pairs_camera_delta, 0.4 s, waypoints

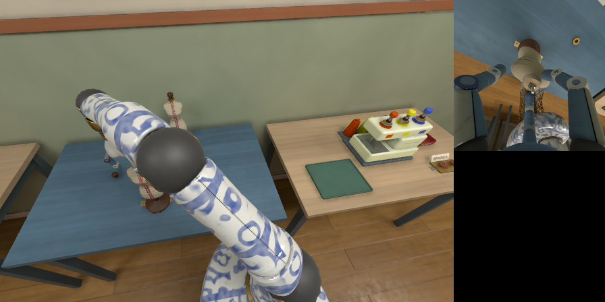R -316 49 656, 2 64 76, 99 -13 9, 61, tips 0 -51 147, 28 16 147, -28 16 147. Base. Camera 803, 0 -66 -76

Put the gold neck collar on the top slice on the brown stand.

position x=+9 y=-39 z=-12 rotation rx=+0.1 ry=-3.1 rz=-3.5 grip=-11 thumb thumb_x=+0 thumb_y=+13 thumb_z=+0 index index_x=-2 index_y=-1 index_z=+0 middle middle_x=+2 middle_y=-1 middle_z=+0 | base forward=+0 left=+0 turn_left=+0.0
